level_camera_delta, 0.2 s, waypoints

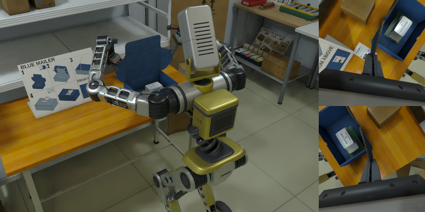R 84 824 1748, -39 92 -3, -23 -6 97, 2. L -239 825 1534, 18 92 35, 81 6 -58, 2. Base. Camera 1792, 0 57 82, 100 0 0

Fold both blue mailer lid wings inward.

R500499469495547500502 L529499487497453496502 B500500500
